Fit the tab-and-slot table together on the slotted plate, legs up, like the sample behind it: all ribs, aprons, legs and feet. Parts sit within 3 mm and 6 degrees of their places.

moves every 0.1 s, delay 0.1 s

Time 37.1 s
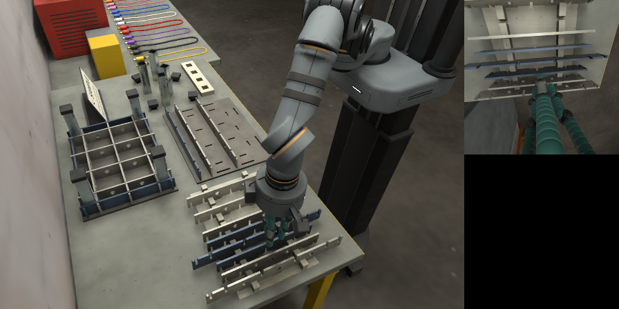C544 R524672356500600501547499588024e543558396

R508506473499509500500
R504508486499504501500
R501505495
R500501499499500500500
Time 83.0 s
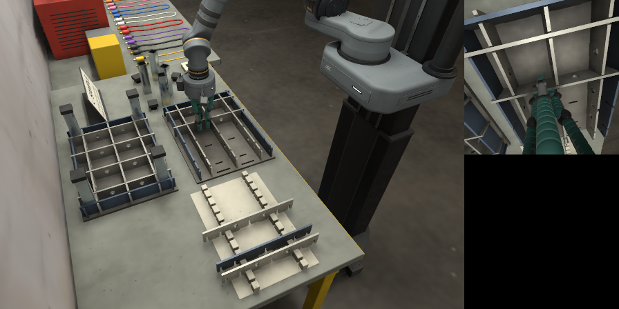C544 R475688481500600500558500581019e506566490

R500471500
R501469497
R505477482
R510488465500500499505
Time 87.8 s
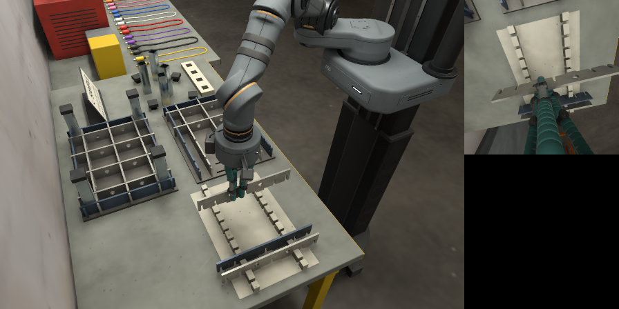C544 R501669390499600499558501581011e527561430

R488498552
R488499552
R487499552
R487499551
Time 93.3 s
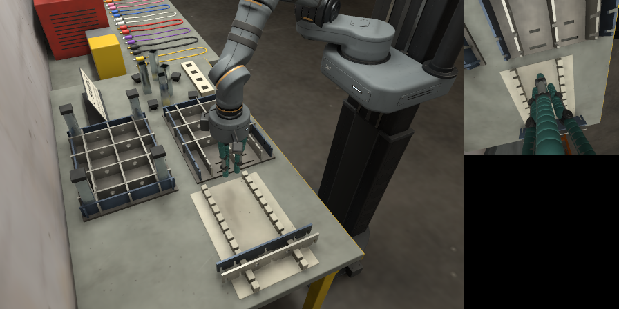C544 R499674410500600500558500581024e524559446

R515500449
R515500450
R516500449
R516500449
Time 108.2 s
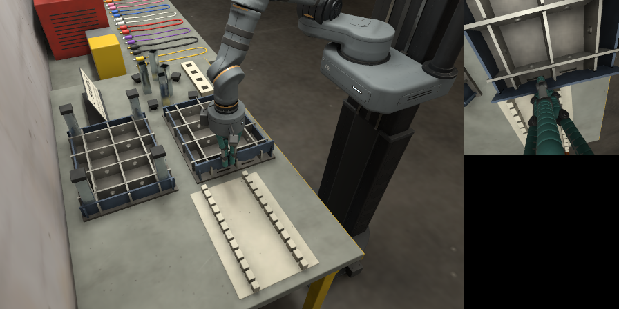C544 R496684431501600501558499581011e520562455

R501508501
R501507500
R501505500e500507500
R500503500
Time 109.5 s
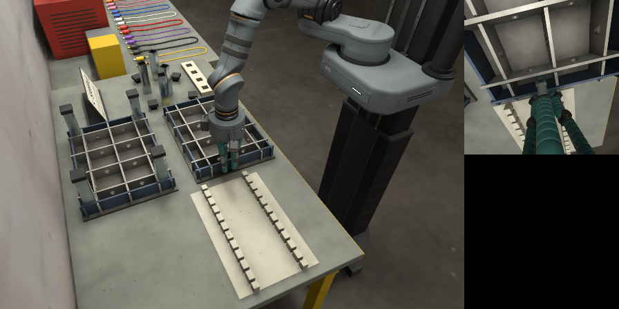C544 R497689432501600501558499581020e519566455

R500478500
R500471500
R500467500
R499464501
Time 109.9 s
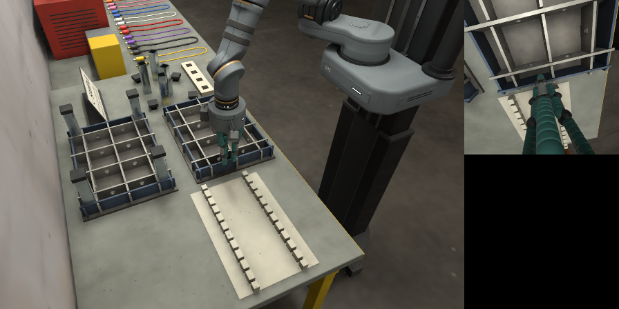C544 R497679432501600500558499581020e521560457

R497460504500500500529
R492458512500501500500
R486460520
R480471530501501499500
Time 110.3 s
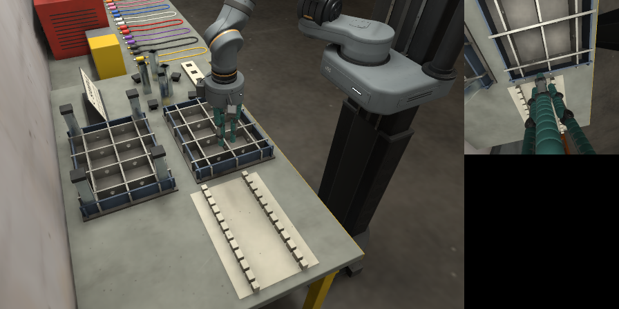C544 R494661435500600500559500581031e525548464

R474483537501501499500
R471493541500502500500
R471498542500502500500
R471500544501502500500
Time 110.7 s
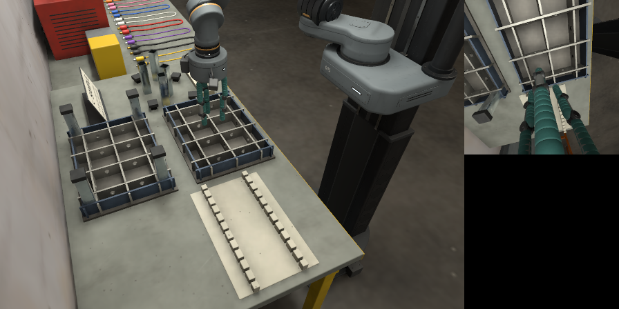C544 R483654451501600500560500580049e523544475

R471500543
R471500542500502501500
R471500542
R471500543500502500500
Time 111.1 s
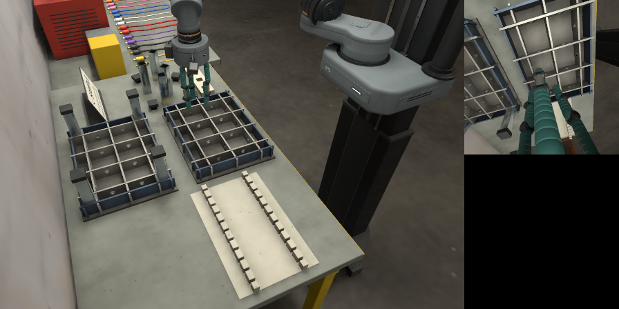C544 R470654471501600500563500578049e517546485

R471501542e485514524
R471501541501501501500
R472500542501502501500
R471500542
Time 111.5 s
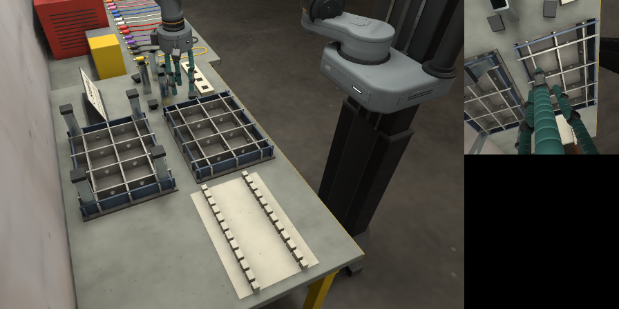C544 R458654490501600500564499577049e509552496

R471500542500502501500
R471500542
R472500541501502501500
R473501538
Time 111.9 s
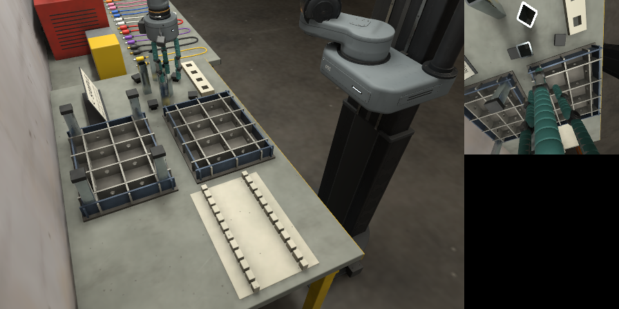C544 R445654509501600499566500575049e501560505

R476503532501501501500
R484505522
R491506512
R496503504
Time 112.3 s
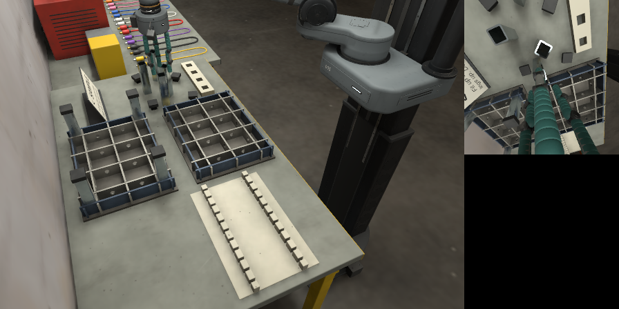C544 R437656521501600500567500574049e494573510

hold
hold
hold
R500507501500498500500
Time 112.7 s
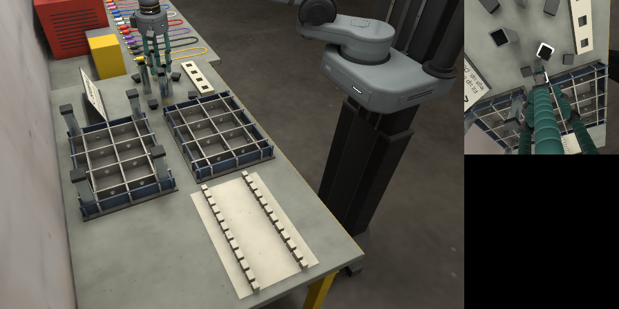C544 R436656521500600500567500574049e493574510

R500515502500497500500
R500523501500498500500
R500527500
R500522500
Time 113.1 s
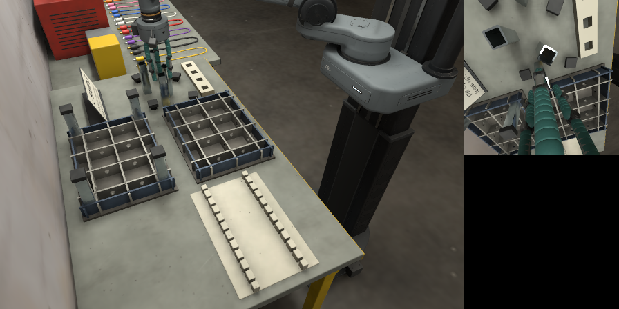C544 R436664522501600500565499576049e493577510

R500514501500500501460
R500507500500500501460
R500503500500500500460
R499501500500500500460
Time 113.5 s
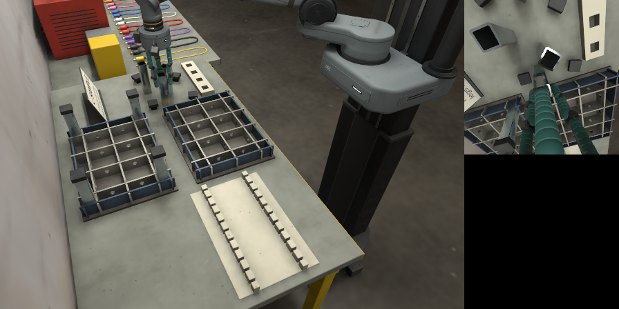C544 R436669522500600500565500576039e492580511

R499500500500500500463
hold
hold
hold
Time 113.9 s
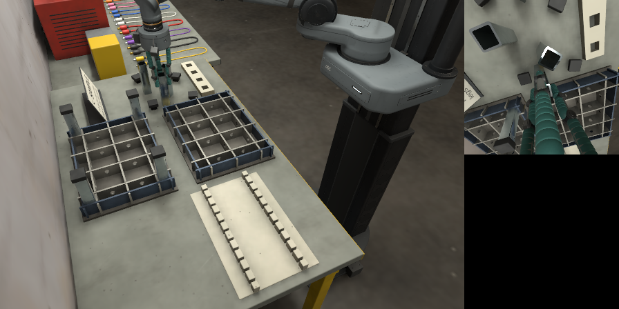C544 R436670522500600500565500576036e492581511

hold
R500489500
R500477499
R504464491e507478497
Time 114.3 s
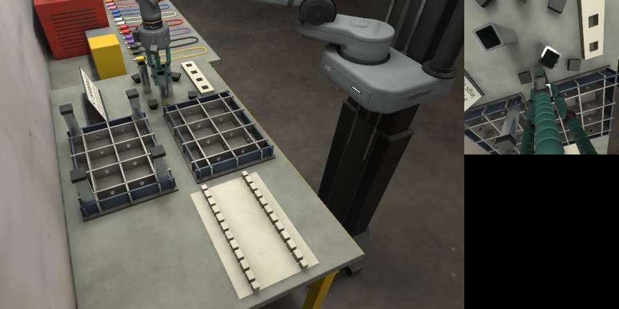C544 R436667522500600500565500576036e492580511

R510457480500499500500
R516466467
R521481456
R523492449500499499500
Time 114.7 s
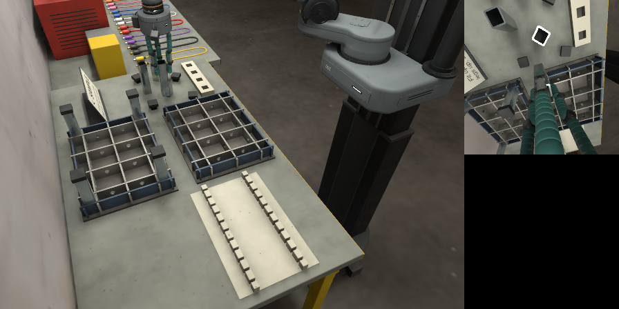C544 R441652511499600500564500577036e497566507

R523497450
R524499450
R523499450499499499500
R523498449
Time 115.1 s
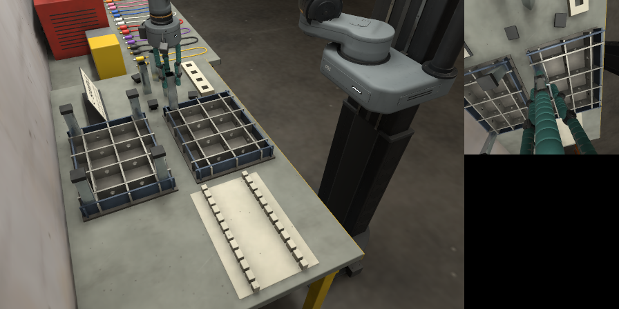C544 R451651488500600501563500577036e505555496

R523498449500499499500e512494475
R523499450500499499500e510496474
R523499451e509495473
R523499450499499499500
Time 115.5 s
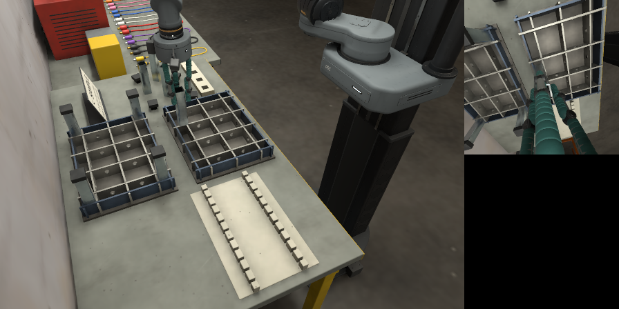C544 R461651466500600501562499578036e510551484

R523499449
R523499450500499499500
R523499451
R521501454500499500500
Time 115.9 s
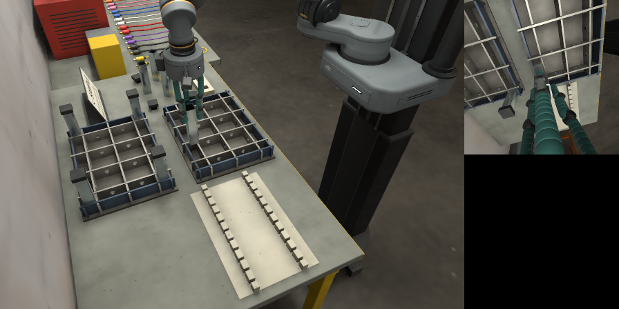C544 R471651443501600501561499579036e514549471

R518503460
R512507474500499500500
R506509487
R502506496
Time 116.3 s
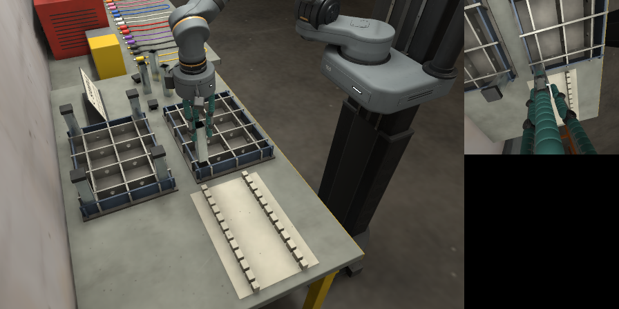C544 R478654428501600501560498580036e517550460

R500501500
hold
hold
R500501500
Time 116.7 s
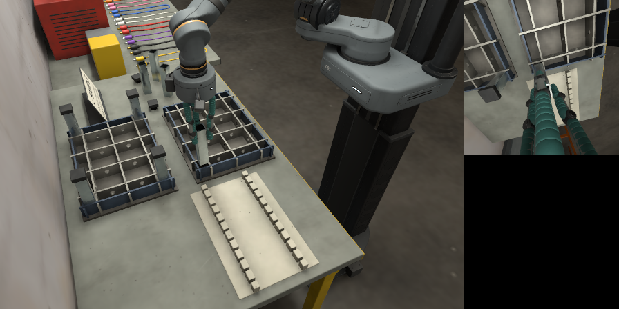C544 R478655428501600501560499580036e516551459

R500504501
R500505501
R500503500
R500503500
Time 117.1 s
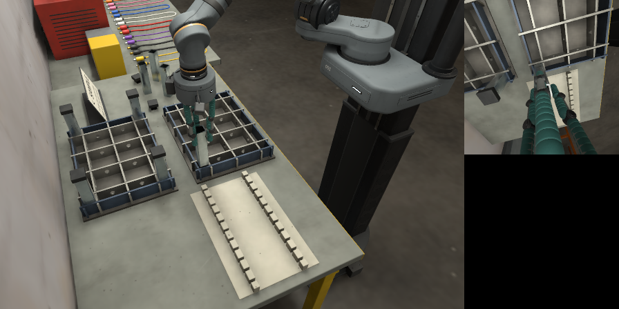C544 R478657428501600501560499580036e516552459

R500503500
R500503500
R500503500
hold
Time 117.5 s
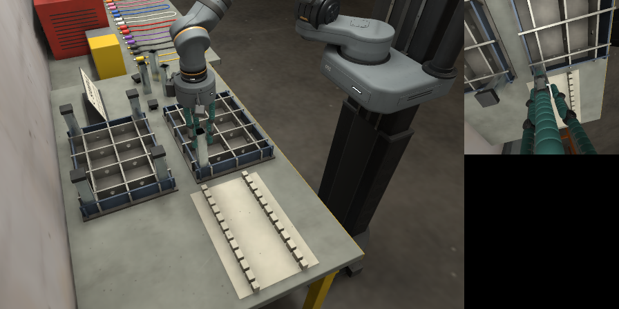C544 R477659428501600501560499580036e516553459

hold
R501499501
hold
R500500500
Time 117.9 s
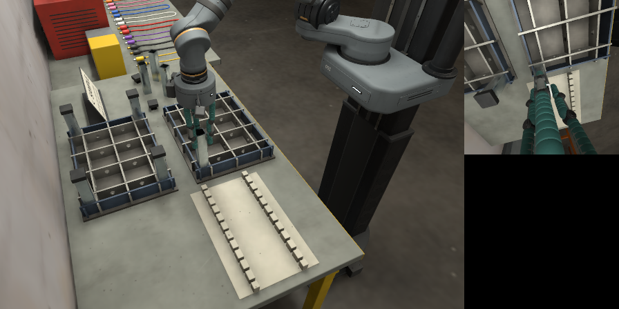C544 R478659428501600501560499580036e515553459

R500507500
R500514500500499500500
R501515500
R501512500e498509499
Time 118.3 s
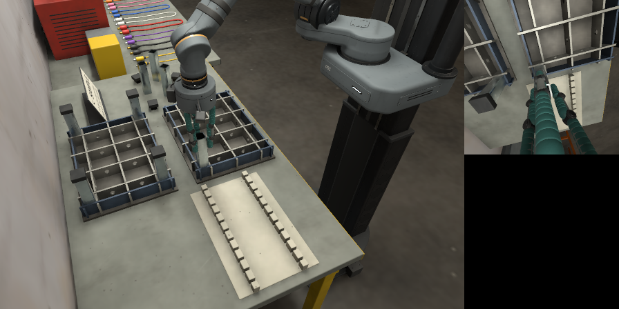C544 R477663428501600501560499580036e515555458

R501508500e499508500
R500506501
hold
hold
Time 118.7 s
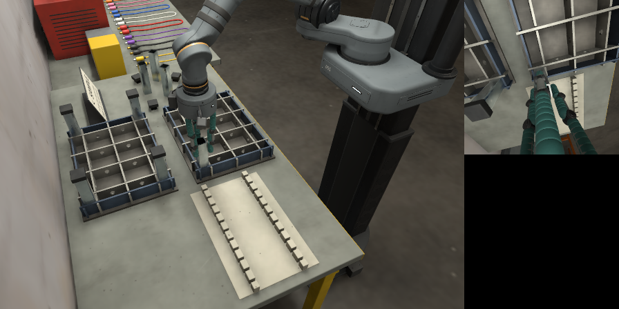C544 R478667428501600500560499580036e514559458

hold
R501500500500500500513
hold
hold
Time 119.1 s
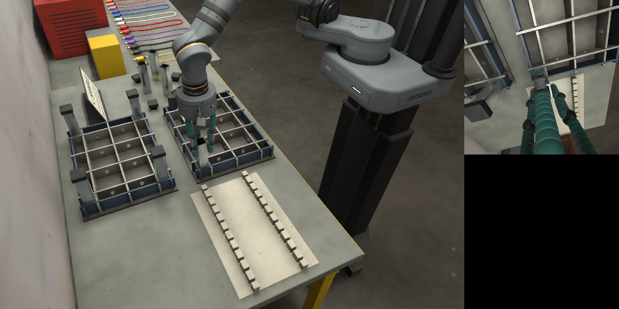C544 R478667428501600500560499580038e514559458

hold
hold
hold
R500493500
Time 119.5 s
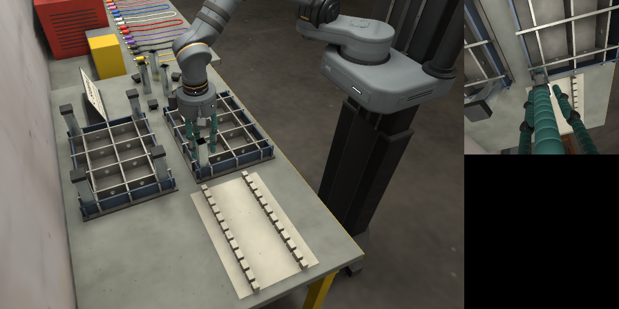C544 R478667428501600501560499580049e514559458

R500484500
R500476500
R500473500
R500478500
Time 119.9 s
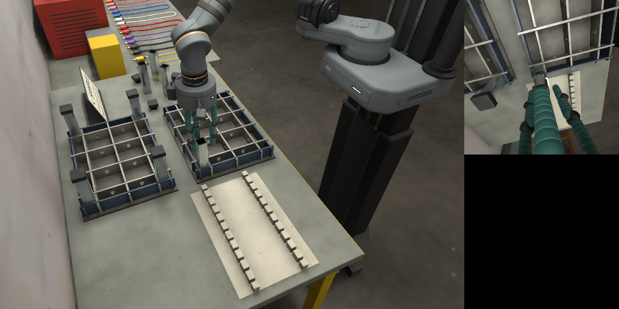C544 R478659428501600500560499580049e515555459

R500486500
R500494500
hold
hold
